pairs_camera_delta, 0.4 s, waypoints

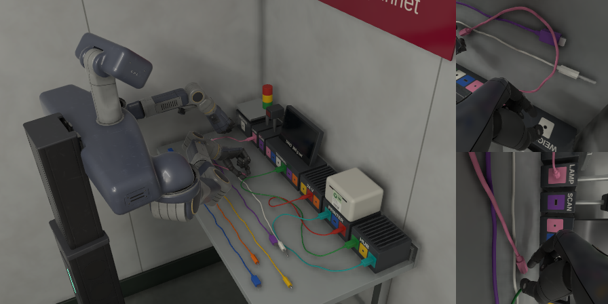R 64 80 1762, 61 79 5, 59 -50 63, 9, tips 15 30 125, 15 63 126, 6 44 75, -10 40 66, -21 39 60. L -3 -114 1931, 46 -3 89, -33 -93 14, 5, tips 15 -33 124, 16 -61 125, 6 -44 74, -10 -40 66, -22 -39 60. Base. Camera 1091, -5 -82 -57

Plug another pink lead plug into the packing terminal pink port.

R: position x=-40 y=-10 z=+29 rotation rx=+0.0 ry=-0.1 rz=+0.0 grip=+1 thumb thumb_x=+1 thumb_y=-1 thumb_z=+0 index index_x=-1 index_y=+1 index_z=+0 middle middle_x=+0 middle_y=+0 middle_z=+0 ring ring_x=+0 ring_y=+0 ring_z=+0 little little_x=+0 little_y=+0 little_z=+0 | L: position x=+0 y=+0 z=+0 grip=+1 thumb thumb_x=+0 thumb_y=+0 thumb_z=+0 index index_x=-1 index_y=-1 index_z=+0 middle middle_x=+0 middle_y=+0 middle_z=+0 ring ring_x=+0 ring_y=+0 ring_z=+0 little little_x=+1 little_y=+0 little_z=+0 | base forward=+0 left=+0 turn_left=+0.0
